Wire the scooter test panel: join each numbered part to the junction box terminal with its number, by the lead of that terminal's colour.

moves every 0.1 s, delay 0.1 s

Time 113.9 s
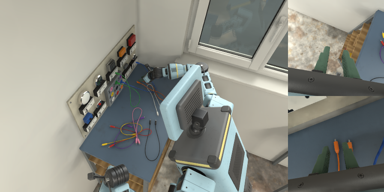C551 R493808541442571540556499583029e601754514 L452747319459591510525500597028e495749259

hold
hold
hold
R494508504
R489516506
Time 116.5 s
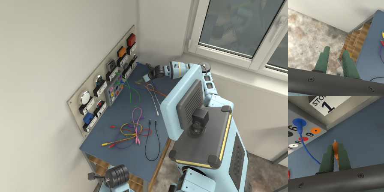C551 R483796517422563503540547579011e602753514 L452747318459590510525500597028e495749259

R460508473485496508500e467510497
R467510487488497506500e472512496
R477511499492498504500e480513496
R488507503
hold
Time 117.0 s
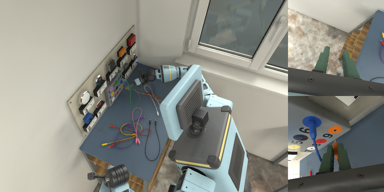C551 R467800511417554488532564570011e589758513 L452747319459591510525500597028e495748259

R500500500
hold
R500500500
R498501502500500501500
R495501504
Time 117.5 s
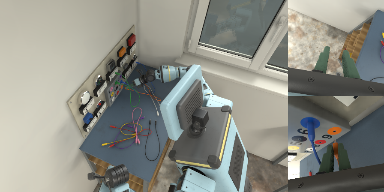C551 R467800511417554488531564570011e589758513 L452747318459591510525500597028e495748259

R493501505501501501500
R493500504
R493500504
R493500503
R493500503
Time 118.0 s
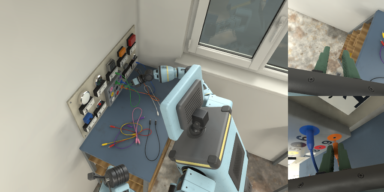C551 R463800513416553489531564570011e585760512 L452747318459590510525500597028e495748259

R493500503
R491500504
R489499505
hold
R492499504500501502500
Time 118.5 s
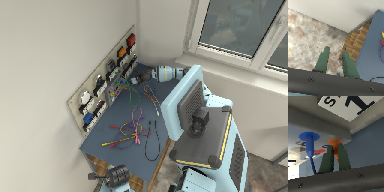C551 R461801514417554488532564570011e582761511 L453747318459590510525500597028e495748259

hold
hold
R498499501
R501499499
R502499499
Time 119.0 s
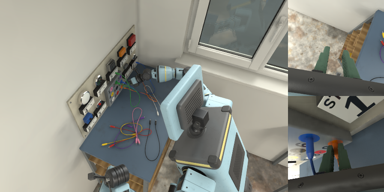C551 R461801514416553489531564570011e583761511 L452747319459591510525500597028e495748259

hold
R501499499
hold
R501499499500500500513
hold
hold
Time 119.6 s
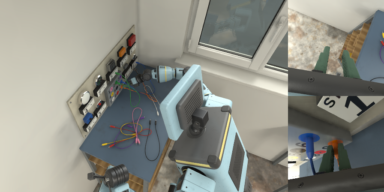C551 R461800514416553489531564570019e583761511 L452747319459591510525500597028e495748259

hold
R502499500500500500504
R509492497503501498500
R518484497507502497500e515476505
R533483507512504494500
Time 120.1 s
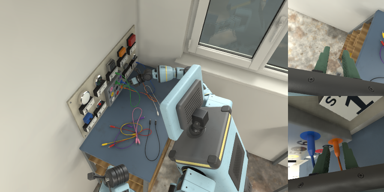C551 R463798513417555492533561572028e587756512 L452747319459591510525500597028e495749259

R545489520516506491500
R548498532517507490500
R547507540517507489500
R545513544516507489500e528500503
R542516545516506489500e523501502
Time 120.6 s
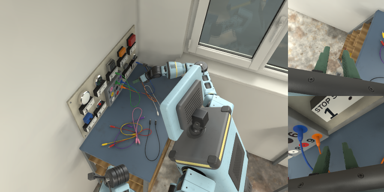C551 R487796528427566518549532581028e605751514 L452747319459590510525500597028e495748259

R535519541515506489500e515503501
R527521536513506489500e506503501
R513521526510505492500e495502500
R501520515507503495500
R497513506504501497500
